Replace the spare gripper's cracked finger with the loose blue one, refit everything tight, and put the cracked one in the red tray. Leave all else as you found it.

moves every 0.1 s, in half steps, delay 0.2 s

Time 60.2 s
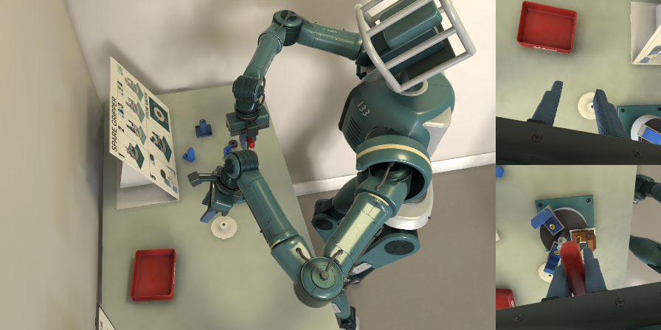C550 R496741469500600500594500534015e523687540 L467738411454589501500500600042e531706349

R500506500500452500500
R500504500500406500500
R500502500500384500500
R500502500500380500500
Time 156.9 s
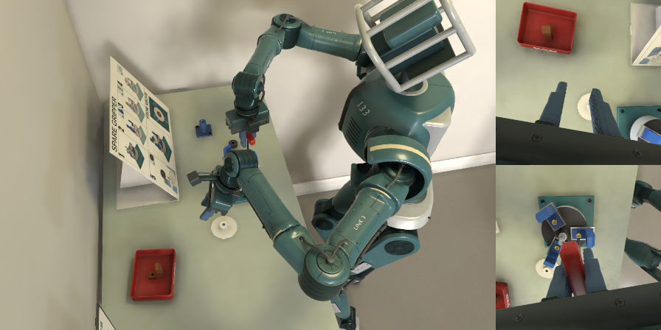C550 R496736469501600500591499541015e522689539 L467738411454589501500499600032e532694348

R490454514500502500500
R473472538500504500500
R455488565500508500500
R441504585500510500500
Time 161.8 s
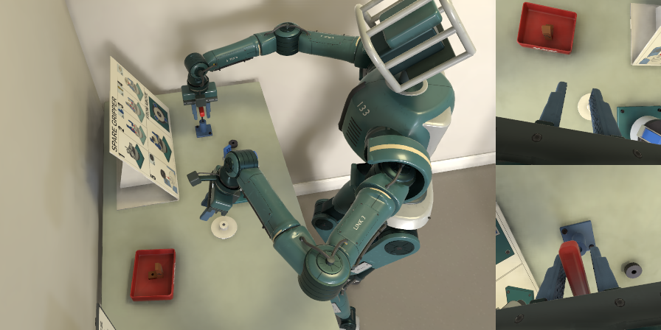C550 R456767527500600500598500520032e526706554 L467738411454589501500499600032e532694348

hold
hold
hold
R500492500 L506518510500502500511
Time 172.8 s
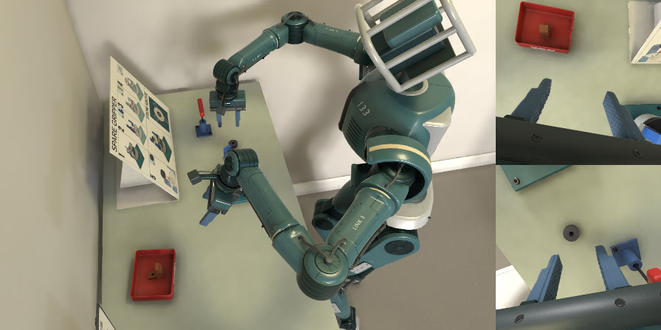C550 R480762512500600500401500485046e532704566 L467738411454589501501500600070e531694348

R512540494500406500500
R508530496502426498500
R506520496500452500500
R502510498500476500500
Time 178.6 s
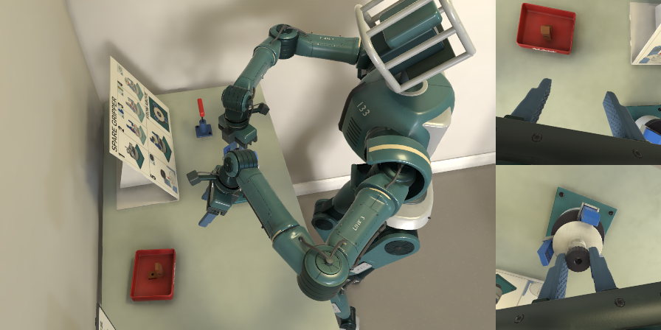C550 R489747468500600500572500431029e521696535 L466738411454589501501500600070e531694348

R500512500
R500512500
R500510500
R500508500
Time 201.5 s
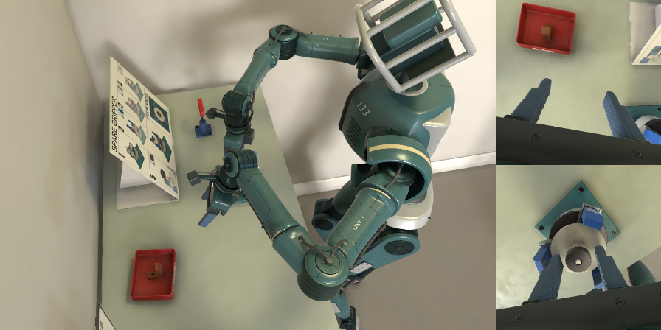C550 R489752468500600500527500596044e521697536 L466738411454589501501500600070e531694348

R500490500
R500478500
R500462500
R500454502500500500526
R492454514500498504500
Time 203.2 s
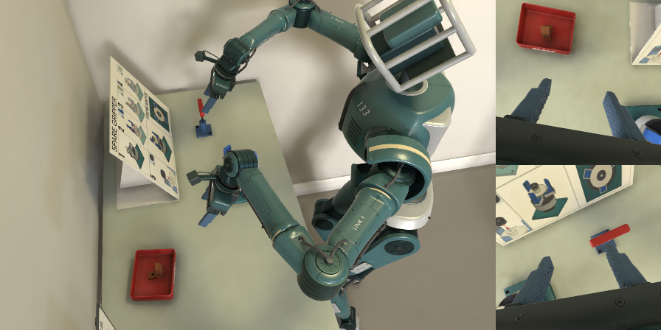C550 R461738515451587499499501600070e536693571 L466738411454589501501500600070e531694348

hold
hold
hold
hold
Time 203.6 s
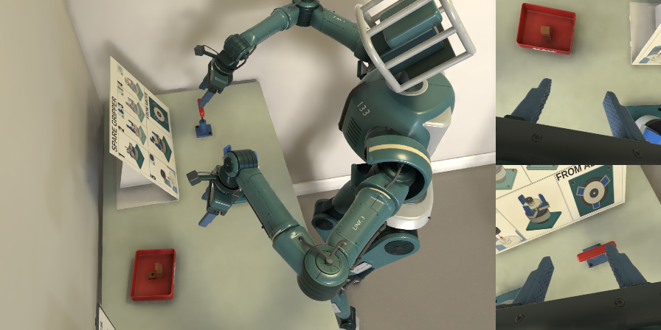C550 R458738520446584498496499600070e540694575 L466738411454589501501500600070e531694348

hold
hold
hold
hold
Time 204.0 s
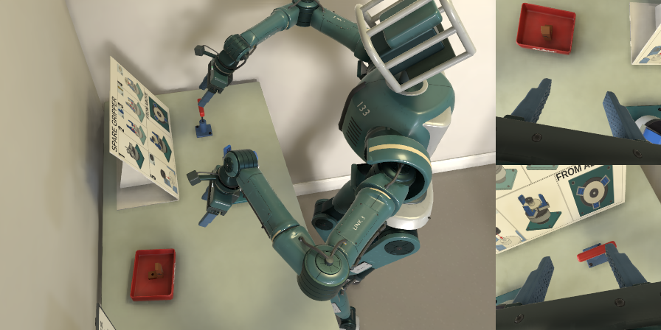C550 R458738520446584498496499600070e540694575 L466738411454589501501500600070e531694348

hold
hold
hold
hold
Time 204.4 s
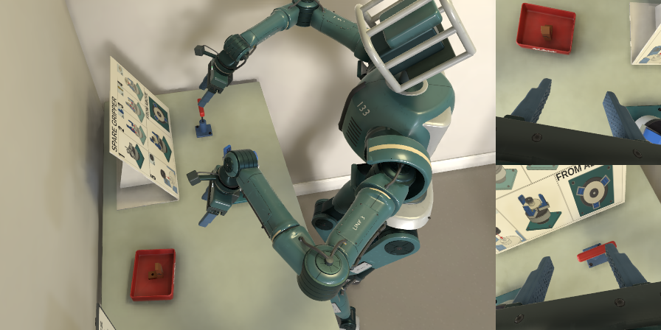C550 R458738520446584498496499600070e540694575 L466738411454589501501500600070e531694348

done
